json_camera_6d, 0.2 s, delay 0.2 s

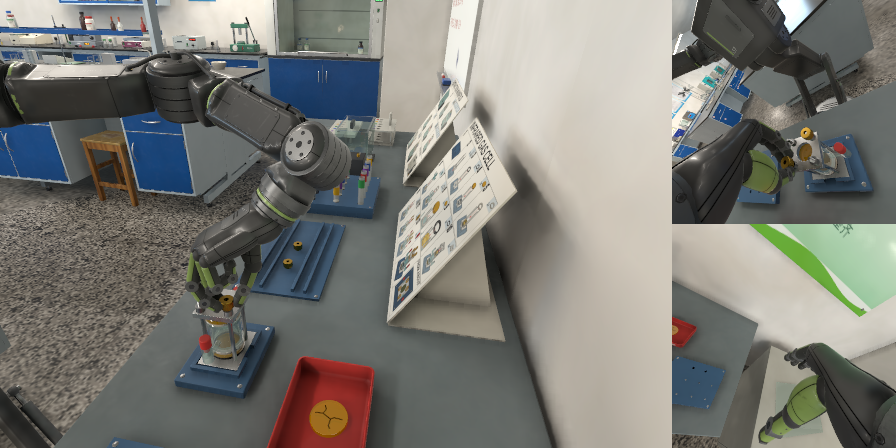R -298 15 56, -2 88 48, 90 22 -38, 96, tips 15 -12 123, 21 106 124, 4 106 125, -13 107 122, -28 104 102. L -143 98 512, -8 93 36, 98 0 20, 10, tips 14 -35 124, 24 -59 125, 6 -60 125, -10 -43 56, -22 -42 51. Base. Camera 467, 1 -88 -48
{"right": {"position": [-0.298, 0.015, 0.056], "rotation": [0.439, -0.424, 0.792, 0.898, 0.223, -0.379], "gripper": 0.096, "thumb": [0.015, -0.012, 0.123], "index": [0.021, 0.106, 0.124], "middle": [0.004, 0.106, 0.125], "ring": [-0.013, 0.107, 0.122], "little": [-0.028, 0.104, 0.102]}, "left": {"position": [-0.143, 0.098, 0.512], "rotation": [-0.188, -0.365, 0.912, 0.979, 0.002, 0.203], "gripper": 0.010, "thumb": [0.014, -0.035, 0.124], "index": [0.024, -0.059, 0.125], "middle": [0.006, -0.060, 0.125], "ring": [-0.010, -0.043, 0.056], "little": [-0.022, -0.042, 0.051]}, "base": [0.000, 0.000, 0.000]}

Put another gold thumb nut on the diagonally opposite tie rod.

{"right": {"position": [-0.298, 0.016, 0.055], "rotation": [0.439, -0.426, 0.791, 0.898, 0.223, -0.379], "gripper": 0.096, "thumb": [0.015, -0.012, 0.123], "index": [0.021, 0.106, 0.124], "middle": [0.004, 0.106, 0.125], "ring": [-0.013, 0.107, 0.122], "little": [-0.028, 0.104, 0.102]}, "left": {"position": [-0.143, 0.100, 0.510], "rotation": [0.275, -0.359, 0.892, 0.954, 0.222, -0.204], "gripper": 0.000, "thumb": [0.014, -0.036, 0.124], "index": [0.024, -0.059, 0.125], "middle": [0.006, -0.060, 0.125], "ring": [-0.010, -0.043, 0.056], "little": [-0.021, -0.042, 0.051]}, "base": [0.000, 0.000, 0.000]}
